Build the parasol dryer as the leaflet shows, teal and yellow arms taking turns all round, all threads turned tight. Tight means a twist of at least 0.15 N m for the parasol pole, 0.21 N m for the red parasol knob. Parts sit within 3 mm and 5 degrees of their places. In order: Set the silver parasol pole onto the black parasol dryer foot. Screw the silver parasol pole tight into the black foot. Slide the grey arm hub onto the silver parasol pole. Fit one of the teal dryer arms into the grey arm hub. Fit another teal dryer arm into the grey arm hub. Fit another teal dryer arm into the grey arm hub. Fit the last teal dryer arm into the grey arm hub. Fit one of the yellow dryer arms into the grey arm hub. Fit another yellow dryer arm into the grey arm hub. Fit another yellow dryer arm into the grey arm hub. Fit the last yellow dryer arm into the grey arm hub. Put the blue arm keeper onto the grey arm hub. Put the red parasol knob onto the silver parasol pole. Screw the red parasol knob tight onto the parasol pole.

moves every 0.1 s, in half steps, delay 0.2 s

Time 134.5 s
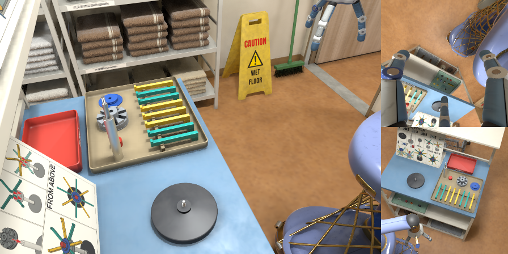C541 R589584436500600500531500405142t500418647i571541647m429541647e654501391

hold
B502497500
B507490500
B514480500
B521470500
B527461500
B532455500
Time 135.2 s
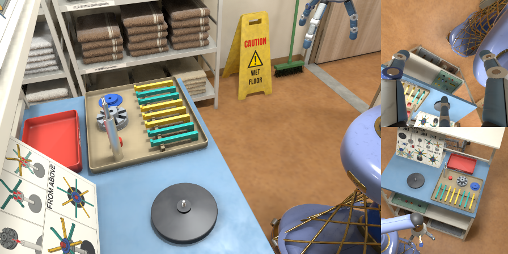C541 R584584440500600500531500405142t500418647i571541647m429541647e649501394

B536449499
B538446499
B538445500
B537448500
B535451500
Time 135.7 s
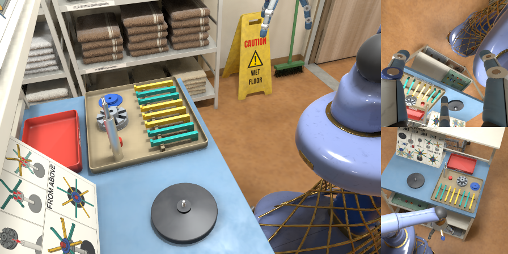C541 R558584459500600500531500405142t500418647i571541647m429541647e625501412

B531457500
B525465500
B518474499
B511484500
hold
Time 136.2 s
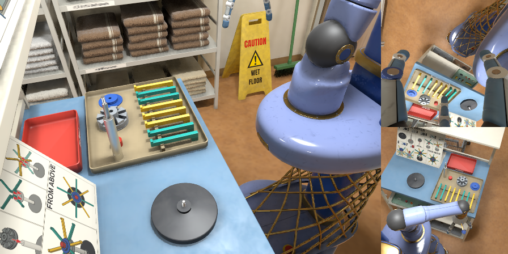C541 R536584475500600500531500405142t500418647i571541647m429541647e601500429

hold
hold
hold
hold
hold
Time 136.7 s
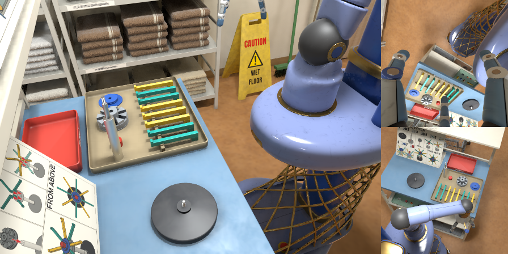C541 R534584477500600500531500405142t500418647i571541647m429541647e598501432

R492502491t500504500i497498500m503498500
R481504476500498500500t500509500i492495500m508495500
R466508455500494500500t500512500i490494500m510494500
R452512435499490503500t500510500i491495500m509495500
R439516417498486504500t500507500i491495500m509495500
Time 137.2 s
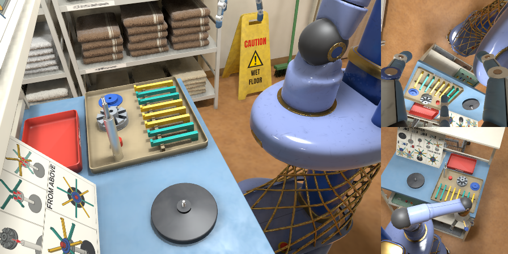C541 R531585474500600500532500405134t500425647i565537647m435537647e597500432

R435518406498484504500t500505500i491495500m509495500
R431518399498482504500t500505500i491495500m509495500
R431518396499480505500t500506500i491495500m509495500
R431518399499478505500t500507500i491495500m509495500
R431518399499476505500t500508500i491495500m509495500
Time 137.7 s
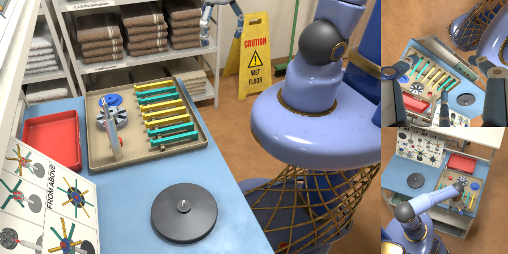C541 R514589451498600500545501411104t500437647i551529647m449529647e590499430

R427516401497478507500t500508500i490494500m510494500
R426514402497478507500t500508500i490494500m510494500
R424514403499476505500t500508500i490494500m510494500
R420514405500476507500t500508500i491495500m509495500
R418514409498478508500t500511500i495497500m505497500
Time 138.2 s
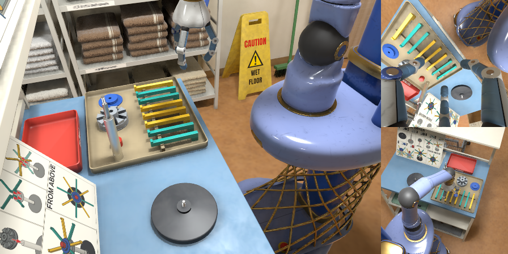C541 R495594425495600499562502422074t500449647i537521647m463521647e574497422

R416512413497480507500t500512499i496498499m504498499
R411512418499480505500t500502499i497498499m503498499
R405514419500480507500t500506499i489494497m511494497
R402514426500482507500t500502500i499500500m501500500
R405516433499486505500t500504501i502501501m498501501
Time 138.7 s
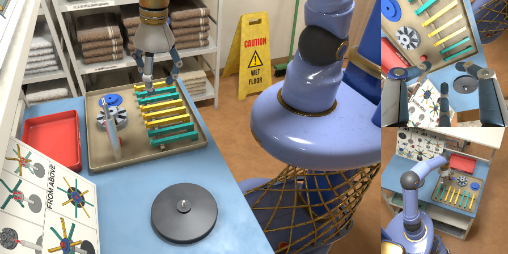C541 R473597401491600498576505435054t500461646i528516646m472516646e555501406

R414520446498490504500t500503500i499499500m501499500
R429522463498494504500i502501500m498501500e443542467
R454520478i502501500m498501500
R474518488
R486512497
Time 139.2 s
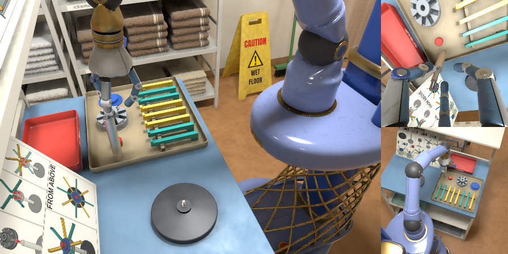C541 R452602387489599497582507443047t500467646i526515646m474515646e536512394

R496508500
hold
hold
hold
hold
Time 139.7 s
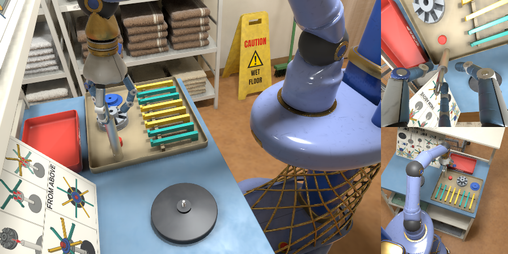C541 R450605386488599496582508443050t500467646i528516646m472516646e533515393

hold
R497502499501500497500t500504500i496498500m504498500
R496506500501500495500
R492514498504500491500t500504500
R492522498505500488500t500504500i496498500m504498500
R492528498504500491500t500504500m504498500
R496530500503500493500t500504500i496498500m504498500
